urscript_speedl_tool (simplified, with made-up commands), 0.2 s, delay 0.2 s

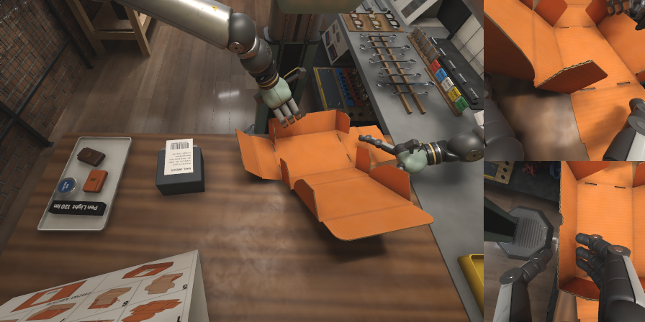R 153 537 499, 49 87 1, 28 -15 -95, 36, tips 0 -28 145, 23 26 147, 0 26 147, -23 26 147. L 377 582 334, -84 54 5, 6 -1 100, 126, tips 0 102 125, 23 -101 129, 0 -101 130, -23 -101 129. Base. Camera 612, 1 86 52, 100 -2 0

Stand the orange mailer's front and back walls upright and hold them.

right: speedl(in_tool([-0.003, -0.006, 0.038, -0.06, -0.01, 0.18]), a=5)
right: rq_move(183)
right: set_thumb([0.000, 0.000, 0.000])
right: set_index([0.000, 0.000, 0.000])
right: set_middle([0.000, 0.000, 0.000])
right: set_ring([0.000, 0.000, 0.000])
left: speedl(in_tool([0.000, 0.000, 0.000, 0.00, 0.00, 0.00]), a=5)
left: rq_move(0)
left: set_thumb([0.000, 0.000, 0.000])
left: set_index([0.000, 0.000, 0.000])
left: set_middle([0.000, 0.000, 0.000])
left: set_ring([0.000, 0.000, 0.000])
set_base([0.000, 0.000, 0.00])
